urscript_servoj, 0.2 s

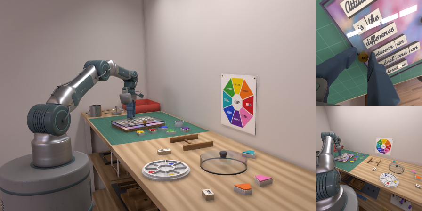R joints -42 59 45 0 81 -96, 566 480 51, -8 -7 -99, -67 -73 10, 33. Torso joints 56. Base. Camera -107 -1209 414, 45 88 -16, 88 -46 -3
servoj([-0.7307, 1.0323, 0.7910, -0.0018, 1.4176, -1.6695])
rq_move(163)
set_torso([0.056])
set_base([0.000, 0.000, 0.0000])

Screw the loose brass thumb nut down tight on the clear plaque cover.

servoj([-0.7367, 1.0216, 0.8105, -0.0528, 1.3868, -2.2018])
set_base([0.000, 0.000, -0.0001])
